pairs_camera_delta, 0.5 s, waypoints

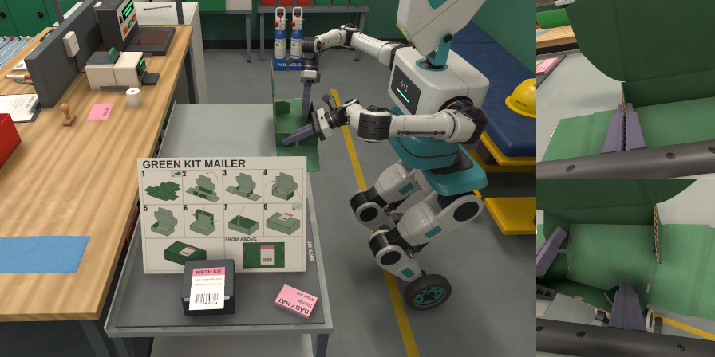R 147 -261 1676, -7 97 24, -3 -25 97, 0. L 66 -138 1528, -88 39 27, -4 -63 77, 2. Base. Camera 1691, 0 -78 -63

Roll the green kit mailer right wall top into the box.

R: position x=-3 y=-77 z=+7 rotation rx=-7.8 ry=-1.0 rz=+7.0 grip=+13 | L: position x=+1 y=+4 z=+4 rotation rx=-0.1 ry=-0.1 rz=+0.0 grip=-2 | base forward=+0 left=+0 turn_left=+0.0
